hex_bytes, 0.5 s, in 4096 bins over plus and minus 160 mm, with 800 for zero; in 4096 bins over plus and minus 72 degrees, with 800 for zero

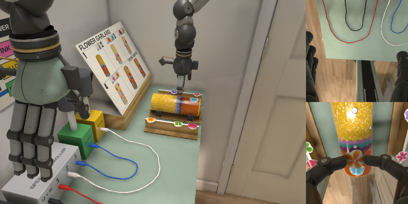R 118 428 800, 1 100 4, 24 -4 97, 24, tips 0 -24 129, 23 97 133, 0 17 131, -23 98 132. L -157 248 294, 0 100 0, 25 0 97, 126, tips 0 76 145, 23 -74 147, 0 -74 147, -23 -74 147. Base. Camera 556, 0 52 85, 100 0 0

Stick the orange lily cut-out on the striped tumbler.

8148069888428037FFD608008008008008008008008008008008008008057FE803800800800000800800800800800800800800800800800800800800800
